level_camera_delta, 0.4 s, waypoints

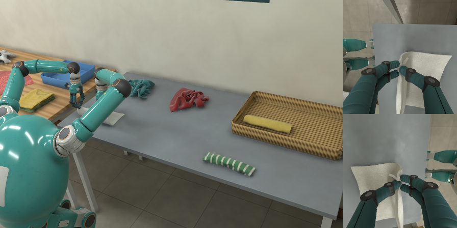R -485 1061 1621, -9 99 -14, -49 -17 -86, 0, tips 0 -7 143, 12 8 145, -12 8 145. L -657 1060 1719, -8 99 -15, 49 17 85, 0, tips 0 7 142, 12 -9 145, -12 -8 145. Base. Camera 1153, -5 56 82, 100 10 0

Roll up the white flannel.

R486529476492500504500t500517490i500485493m500486493 L486529476492500504500t500482490i500515493m500515493 B500500500
